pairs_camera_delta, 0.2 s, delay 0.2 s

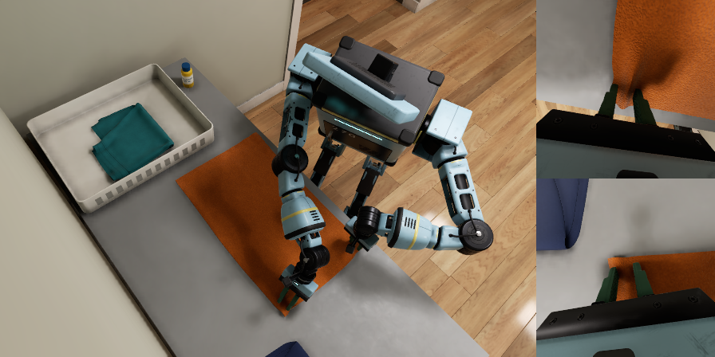R 56 404 1346, -41 80 45, -77 -57 30, 26. L 313 232 1476, 1 49 87, -65 -66 37, 27. Base. Camera 1367, 6 -53 -84

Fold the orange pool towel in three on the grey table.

R: position x=-6 y=-3 z=+5 rotation rx=+0.2 ry=+0.3 rz=-0.1 grip=-13 | L: position x=-4 y=-3 z=+4 rotation rx=-0.1 ry=+0.2 rz=+0.5 grip=-15 | base forward=+0 left=+0 turn_left=+0.0
